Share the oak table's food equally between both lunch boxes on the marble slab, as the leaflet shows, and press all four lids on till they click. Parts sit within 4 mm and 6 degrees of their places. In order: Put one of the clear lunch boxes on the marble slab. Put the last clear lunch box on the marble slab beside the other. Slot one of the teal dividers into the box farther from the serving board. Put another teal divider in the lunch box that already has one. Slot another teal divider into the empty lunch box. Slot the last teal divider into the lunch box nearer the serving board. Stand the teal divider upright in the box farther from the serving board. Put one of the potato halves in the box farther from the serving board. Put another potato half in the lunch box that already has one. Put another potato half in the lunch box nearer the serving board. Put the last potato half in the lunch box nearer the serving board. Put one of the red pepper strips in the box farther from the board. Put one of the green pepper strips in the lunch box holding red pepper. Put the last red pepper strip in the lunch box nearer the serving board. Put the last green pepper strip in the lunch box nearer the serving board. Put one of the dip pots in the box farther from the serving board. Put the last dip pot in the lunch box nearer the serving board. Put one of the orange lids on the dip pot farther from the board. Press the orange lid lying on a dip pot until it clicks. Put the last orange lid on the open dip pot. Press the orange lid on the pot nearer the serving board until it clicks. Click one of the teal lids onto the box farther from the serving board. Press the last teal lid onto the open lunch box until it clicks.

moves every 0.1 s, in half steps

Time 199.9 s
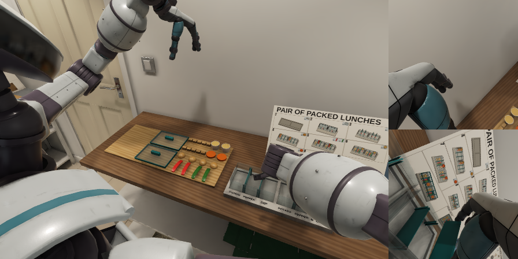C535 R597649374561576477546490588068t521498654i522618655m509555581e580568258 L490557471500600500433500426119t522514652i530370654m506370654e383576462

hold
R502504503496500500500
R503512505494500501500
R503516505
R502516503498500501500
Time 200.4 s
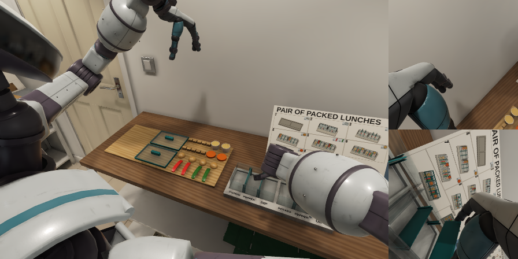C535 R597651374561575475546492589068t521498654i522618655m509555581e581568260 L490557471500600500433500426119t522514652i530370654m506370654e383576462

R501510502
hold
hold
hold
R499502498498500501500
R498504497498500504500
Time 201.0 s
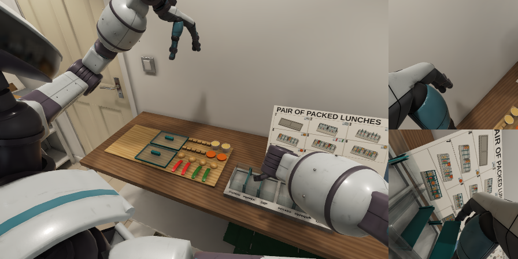C535 R597652374560576475546493589068t521498654i522618655m509555581e581569260 L489557471500600500433500426119t522514652i530370654m506370654e383576462

R499506498495500503500
R501506502495500503500
R501510502495500503500
R501510502495500503500
R501510502e500494516
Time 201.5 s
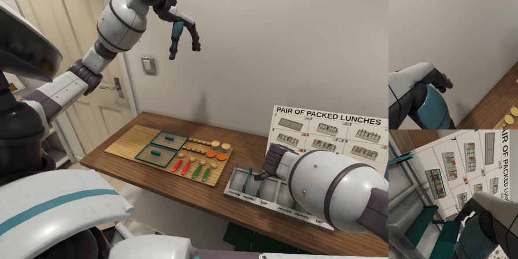C535 R597654375558576471546498589068t521498654i521618655m509555581e581569262 L489557471500600500433500426119t522514652i530370654m506370654e383576462

R502510503497502502500t499504500i500494501e501494513
hold
R500502500498500501500
hold
hold
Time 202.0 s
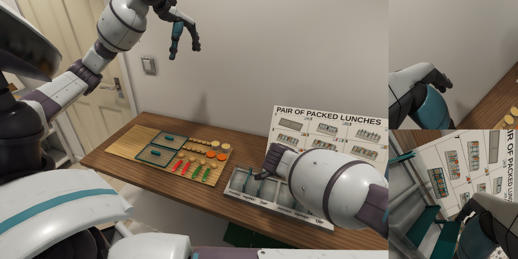C535 R597656375557576470546500589068t521498653i521618655m509555581e581568264 L490557471500600500433500426119t522514652i530370654m506370654e383576462

R500506500
R500510500501500502500
R498512501
R500508500t500503501i500496501
R499506498t500501500i500499500
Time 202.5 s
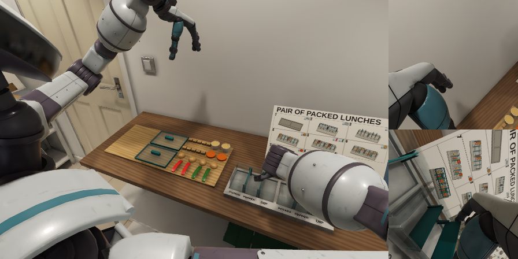C535 R597658375557577470546500589068t520497653i521618655m509555581e581569264 L490557471500600500433500426119t522514652i530370654m506370654e383576462

Rt501500500i500501500
Rt500499500
R500500500
Rt500498500i500500501
Rt500497500i500503500
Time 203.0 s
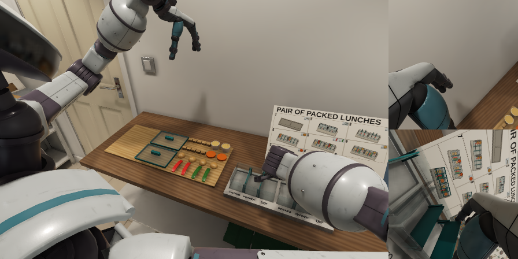C535 R597658375557577470546500589071t520496653i521620655m509555581e581569264 L489557471500600500433500426119t522514652i530370654m506370654e383576462

Rt500497500
Rt500497500m500499504
Ri500501500m500500507
R500498500t501499500i500502499m500499509
R500486500m500500507
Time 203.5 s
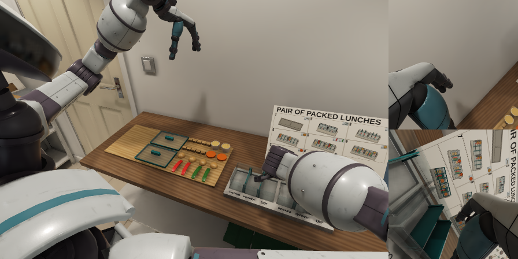C535 R597658375557577470546500589076t521492653i521622655m509554587e581569264 L490557471500600500433500426119t522514652i530370654m506370654e383576462

R500472500i500502500m500500505
R500464500
R500466500
R500478500
hold
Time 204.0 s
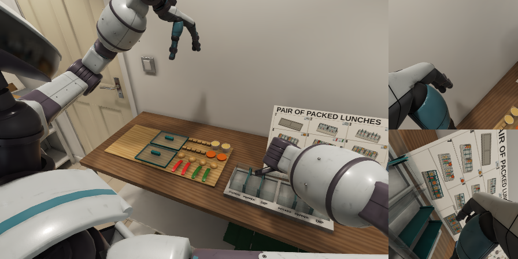C535 R597650375557577470546500589077t521492653i521624654m509554592e581567262 L489557471500600500433500426119t522514652i530370654m506370654e383576462

hold
Rm500500501
R497500502t500501500i500498500e500492504
R479500512501500502500t500502500i500496501e501492521
R458498527t500505501i500494501m500500497
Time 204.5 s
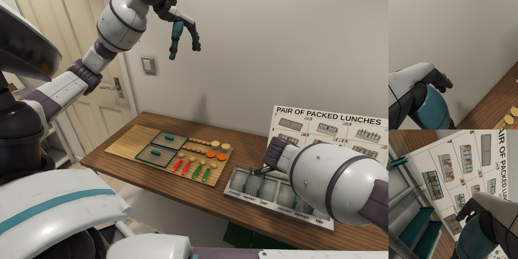C535 R597651375557577470546500589075t521492653i521623654m509554593e581566264 L490557471500600500433500426119t522514652i530370654m506370654e383576462

R440498540500500504500t500502500i500497500m500501500
R432498546t500504500i500497500
R427498549502502503500i500498499m500500502e500500570
R427498549503502505500t500503500i500496500e497498572
R428496548501502506500t500503500i500496500e496498568
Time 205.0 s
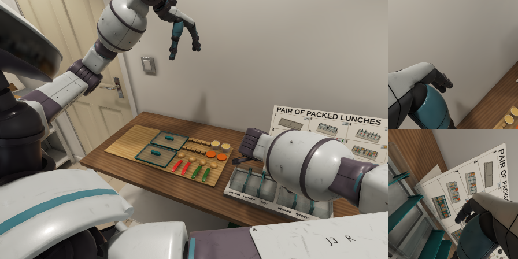C535 R578650387553579471547500588067t521498654i521616655m509554593e581567279 L490558471500600500433500426119t522514652i530370654m506370654e383576462

R428498548502502508500t500503500i500495500e493504567
R428502548503502510500t500503500e492508565
R431496548504502511500t500504500i500496500e489508563
R431496548504502511500i500496500e488508558
R430498547505504513500t500504500i500495500e487510557
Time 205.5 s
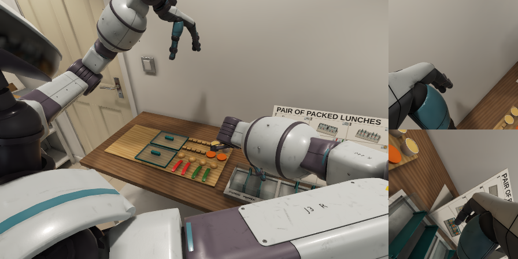C535 R559650400546585473548502587058t522503654i521610655m509554593e579568296 L490557471500600500433500426119t522514652i530370654m506370654e383576462

R428500548508504516500t500506500i500495500e488512554
R430498547509504518500t500509500i500495500e488512549
R433496547508504521500t500509500i500495500e488514542
R433494547509504523500t500500499i500496500m500500498e488516538
R433498545510504524500i500499500m500500499e490520529
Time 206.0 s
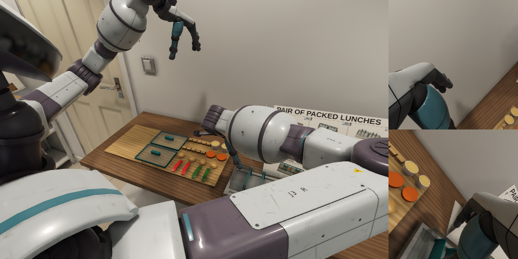C535 R539649413530593477551504586045t522513654i521602655m509554593e575571309 L490557471500600500433500426119t522514652i530370654m506370654e383576462

R433502545513504525500t500500499i500497500e490524527
R438500544514506527500t500505500i500495500m500500501e492526521
R437508542514504527500t500508500e491532520
R442514539514504527500i500495500e490534515
R447524536513504525500t500506500i500495500e489538513
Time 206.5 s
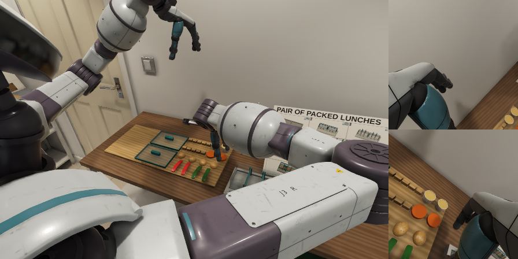C535 R521651425506599487554507584039t522516653i521597655m509554593e572579316 L490557471500600500433500426119t522514652i530370654m506370654e383576462

R456540528510504520500t499508500i500495500e490544511
R468550521508502514500t500510500i501495500e491544508
R483552510t500509500i501495500e494538501
R495546503502500503500t500503500i500495500e496526500
R500530500501500502500t500502500i500496500e498516497
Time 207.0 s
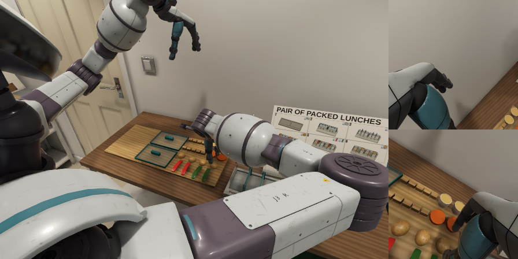C535 R514663430495600492554509583024t521527653i522589655m509554593e570588318 L490557471500600500433500426119t522514652i530370654m506370654e383576462

Rm500500499
Rt501505499i501494499m500500496
Rt500501500i500499500m499500500
R499504498t500501500i500498500m500500501
R500514500i500503501
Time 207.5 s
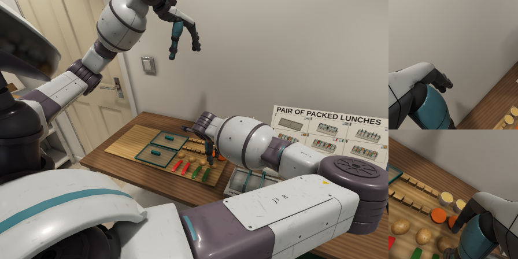C535 R514664430495600493554509583019t522529653i523585654m508554591e570589318 L489557471500600500433500426119t522514652i530370654m506370654e383576462

R500526500500498500500i500502500
R498532501500496500500
R498530501i500497500
R500520500t500504500i500495500
hold
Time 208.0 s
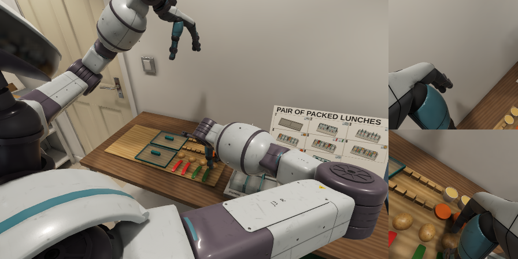C535 R514671430495600492553509584019t522530653i523585655m509554593e569593317 L490557471500600500433500426119t522514652i530370654m506370654e383576462

Ri501496500
Rt499503500i500497500
Rt499503500i500498500
Rt499500500i500498499
Rt501503500i501495499m500500498
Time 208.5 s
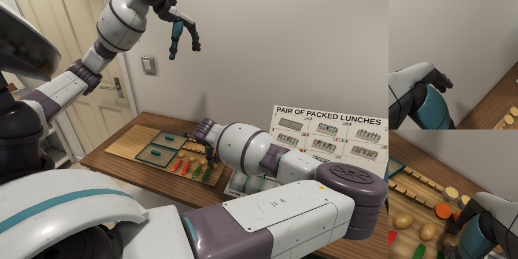C535 R514671430495600492553509584012t521534653i523580655m509554593e569593317 L489557471500600500433500426119t522514652i530370654m506370654e383576462

R503502501502504499500t501504499i501494499m500500496
R508502498507522496500e497508507
R515504493511540491500t500505499i500496499m500500496e492518510
R518504480510542489500m500500496e494520501
R515504463505532492500m500500496e502514487
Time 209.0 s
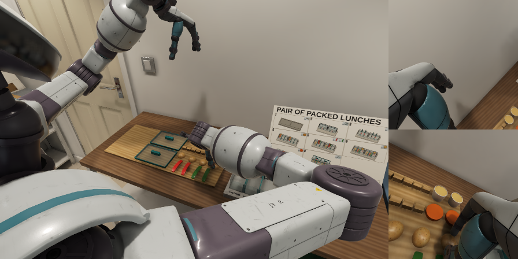C535 R516671428498600499570502571010t522536653i524577654m509555587e568596318 L489557471500600500433500426119t522514652i530370654m506370654e383576462

R497506444502502496500e513504464
R477506430501474497500i501495499e523494444
R468504423499460498500e526488435
R465506426498458501500e525488433
R467506433498462501500e521488438
